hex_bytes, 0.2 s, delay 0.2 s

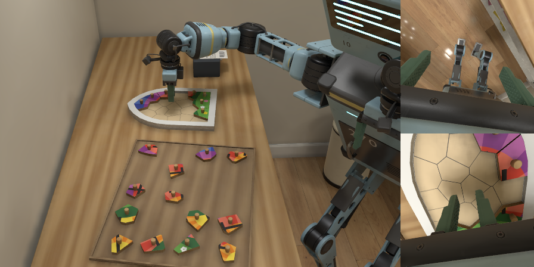R -110 850 1366, -1 100 0, 2 0 100, 27. L 395 626 752, 0 100 0, -66 0 75, 110. Base. Camera 915, 0 60 80, 100 1 0

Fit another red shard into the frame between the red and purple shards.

75E5A68007E581476FC13800800800800800800000800800800
